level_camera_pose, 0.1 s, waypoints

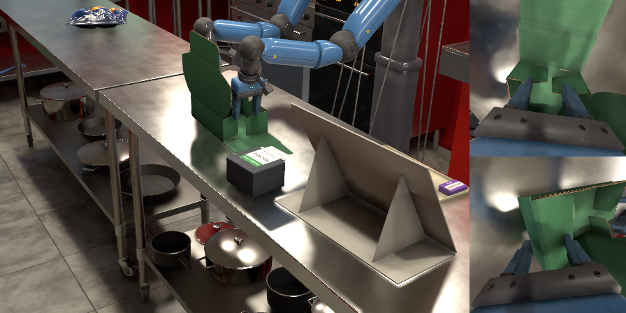R -74 757 2007, 14 88 -46, 43 -47 -77, 63. L 32 746 1808, -7 98 21, -89 3 -45, 58. Base. Camera 1801, 0 44 90, 100 0 0
R481689752514588454543453423063 L508687702493598521411503455058 B500500500

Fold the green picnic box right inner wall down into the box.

R480697750489593465549474417058 L508690702493598520411503454058
